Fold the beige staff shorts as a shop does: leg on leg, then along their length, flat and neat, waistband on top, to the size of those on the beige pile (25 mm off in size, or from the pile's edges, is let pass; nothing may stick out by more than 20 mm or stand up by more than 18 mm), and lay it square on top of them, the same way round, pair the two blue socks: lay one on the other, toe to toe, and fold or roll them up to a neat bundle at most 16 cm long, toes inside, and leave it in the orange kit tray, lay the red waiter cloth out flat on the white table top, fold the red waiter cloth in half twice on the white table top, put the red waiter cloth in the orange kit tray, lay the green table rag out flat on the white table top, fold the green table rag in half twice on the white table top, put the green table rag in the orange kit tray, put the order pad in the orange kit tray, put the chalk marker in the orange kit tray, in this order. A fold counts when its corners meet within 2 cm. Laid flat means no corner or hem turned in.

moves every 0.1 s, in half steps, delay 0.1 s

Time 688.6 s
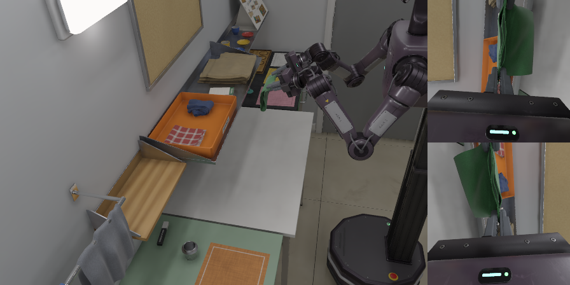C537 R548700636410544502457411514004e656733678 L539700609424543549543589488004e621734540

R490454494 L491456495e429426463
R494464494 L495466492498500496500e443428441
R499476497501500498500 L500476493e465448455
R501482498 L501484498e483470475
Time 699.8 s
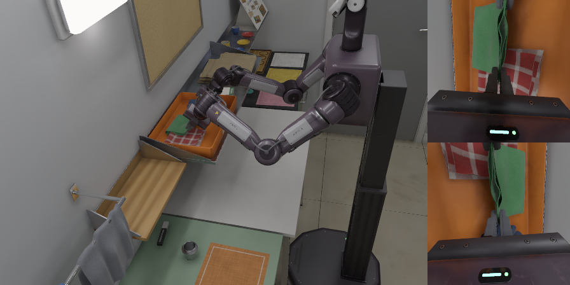C537 R460734617439579493422442524004e573725637 L451733590453579540577559476004e530712513

R510506499 L510506499
R509504501499500497500 L507504500499500497500
hold
hold
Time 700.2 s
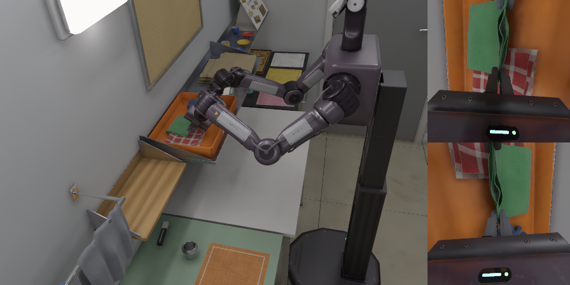C537 R461736616441581493421444524004e573726636 L453735589455581539579556476004e530712513

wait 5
R506502501498500499500 L504502500498500499500
R507504500498500496500 L507504500498500496500
R507504500 Le494490499
R506500501500500500513 L506500501500500500513e494488491
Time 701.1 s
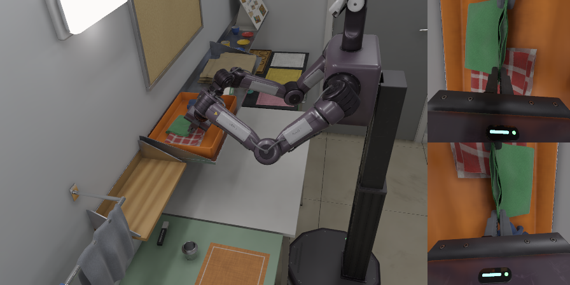C537 R462737616442581492420445525004e573726635 L453736589456581538580554475004e530711514

R506500501 L507498500e493486489
R509496501500500500522 L508496498500500500522e494488491
R513494498 L513494498e494488494
R513492498500500500524 L515492498500500500526e494488494
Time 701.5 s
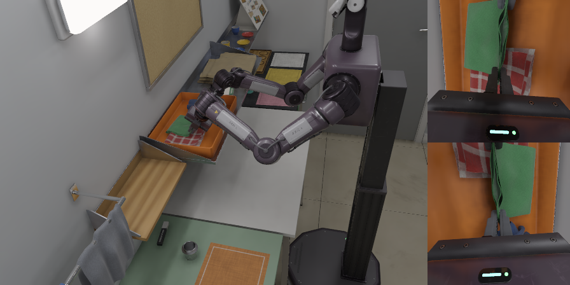C537 R462737616442581492420445524008e574726635 L454736589456581538580555475006e529709511

R515488498499500497500 L515488498499500497500e493486496
R518488497 L515488498e491484499
R513492498499500497500e487486506 L513492498499500497500
Re479476522
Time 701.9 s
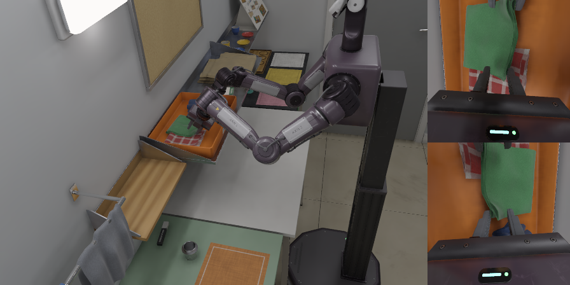C537 R465735615443582492419446525032e575727633 L456734588457582538581554475032e528707509

Re478474528
R502500504e478476531 L502498504
Re476474535
Re477470540
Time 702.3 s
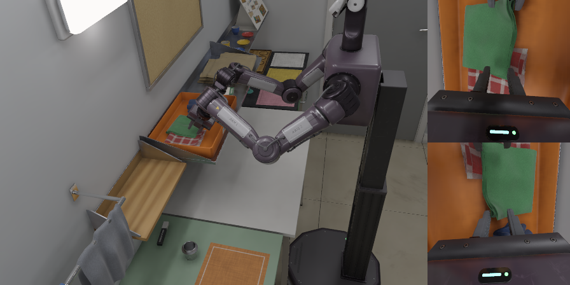C537 R465735615444582492419447525032e571723638 L457734588458582538581553475032e528706509

R504496500e478466543
Re480462547
Re482460548
R503498502e482458548
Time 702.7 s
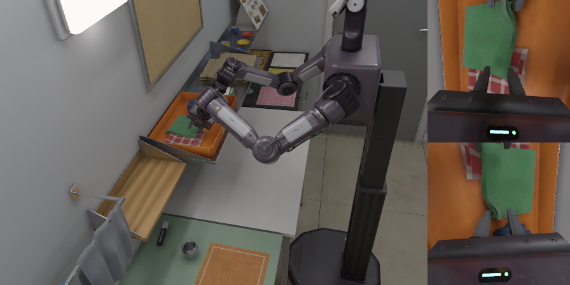C537 R465735615444582492419447525032e567717646 L457734588458582538581553475032e528706509

Re485456547
Re487454544
Re485438554
Re488442546
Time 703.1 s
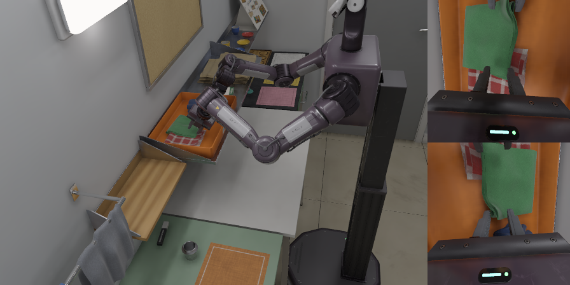C537 R465735614444583492419447525032e564709656 L457734588458582538581553475032e528706509

R504498500e489448533
Re487434539
Re492436532
Re492440524
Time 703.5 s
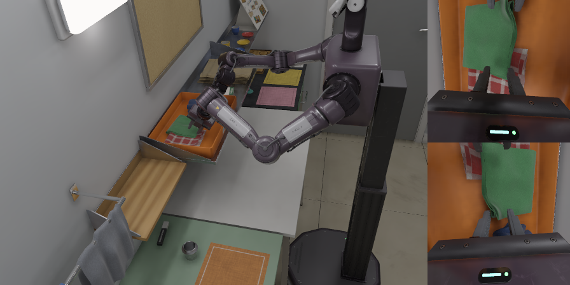C537 R465735615444583492419447525032e562697664 L457734588458582538581553475032e528707509

R504498500499500502500e490422524
Re489394533
Re493412519
R506498501498500499503e494442501
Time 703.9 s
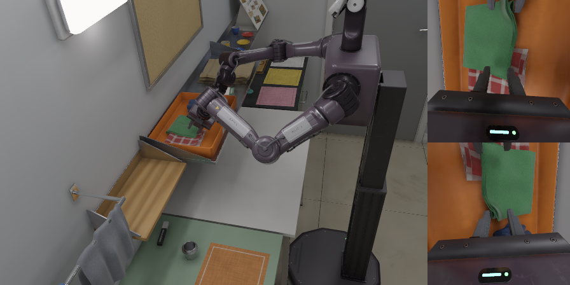C537 R465735615443582492419447525032e561684669 L457734588458582538581553475032e528707509

R509492501e497462501 L507492500
R514486497 L514486497e494486494
R515478498 L517478496e490478489
R514466500 L512468496e489468488
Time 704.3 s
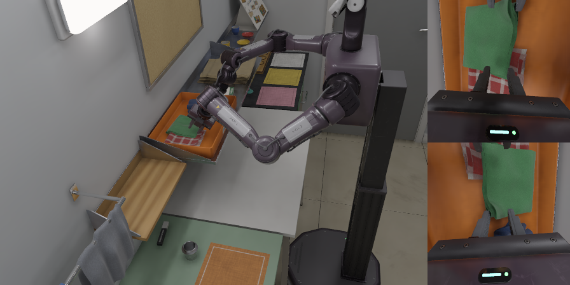C537 R466734615444582492419447526035e561675671 L458733588458582538581553475032e528705508

R515458502502500504500 L510460495501500503500e488464485
R514450504503500507500 L511448493502500508500e491464480
R515444507504500509500 L511442490503500511500e494460475
R514440508504498512500 L509440489504500512500e498454466
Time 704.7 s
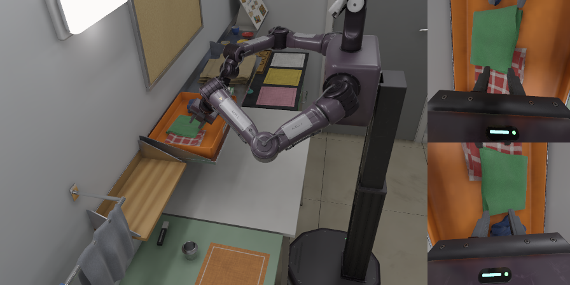C537 R469725615442581493420445525035e562672673 L460724586455581539579555475032e526698503

R514448508503500514500 L507446488504500512500e500460469
R513456510503500514500 L507456488504500512500e505470470
R507474507 L504474493e502482485
R503490502
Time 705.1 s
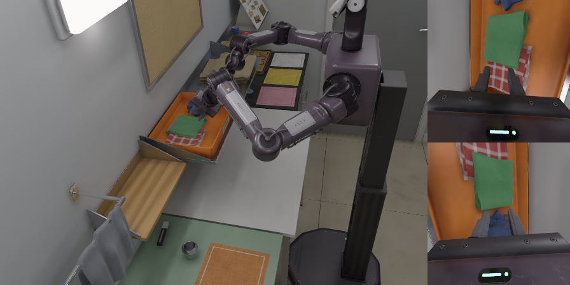C537 R471714617434575495426437523035e565668677 L461713583448575541574563477032e527690495

hold
hold
hold
hold
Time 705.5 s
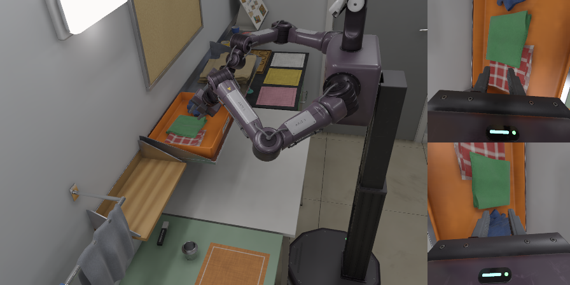C537 R471713617434575495426436523035e565667677 L460712583448575541574564478032e527689494

hold
L507498500
L504498500
hold
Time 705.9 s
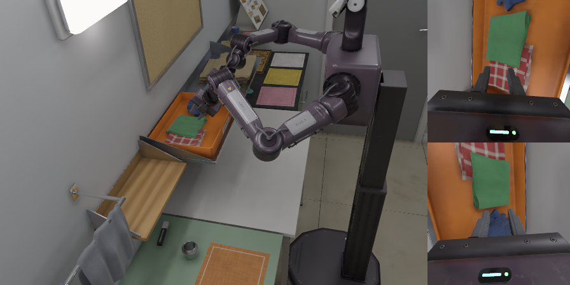C537 R471713617434575495426436523035e565667677 L461712583448575541574564477032e527689494

hold
R503498502
hold
R505496503499502502500 L506496499499500502500e499494497
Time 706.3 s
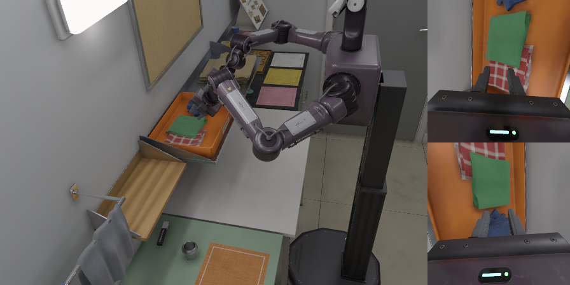C537 R471713617434575495426436523035e565667677 L461712583448575541574564477032e527689494

R506496506497504501500 L508496495e500488493
R508498510497506498500 L508496491e502488489
R509496512497506498504 L509496489499498502503e504490486
R511494516496510500500 L511498486e506488483
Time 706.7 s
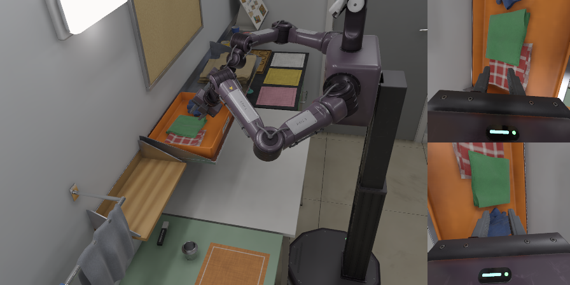C537 R472713618434575496427437526035e565668677 L461711581447574541573564477032e527687492

R513496520494512499507 L513496482499498502500e508488479
R514496523492514497500 L515496476498496503500e510482476
R515494526490516496504 L517496473498496503503e512482477
R517494529489518495500 L516496470498496503500
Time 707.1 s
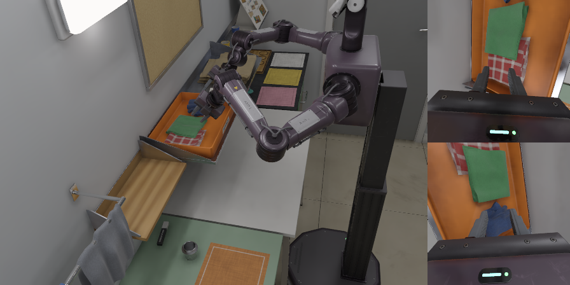C537 R474712622435576498429440536046e567668679 L464711577444574538572566479036e530683486

R517494529489518495504 L516498470499496502500
R517496529491518495500e509484508 L516498470499496502500
R517496529491518495504e513474510 L516498470498496503500
R517496529490518496500e513474510 L517498468498496503500
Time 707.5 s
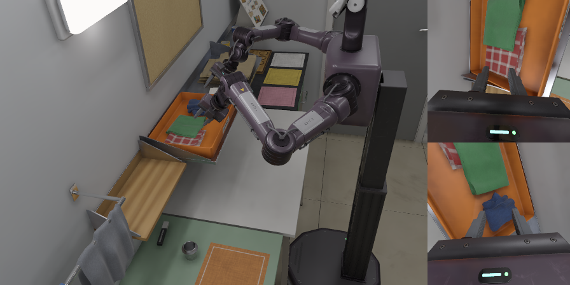C537 R477711629438578501433446551054e569666682 L467711570442573536572567480036e533682480

R516498531489520495504e514478511 L516496470498496503503
R516498531489520495500e510474506 L516496470498496503500
R516498531490518496504e514474508 L516498470498494503500
R515498533490518496500e514478508 L516500470496494502500
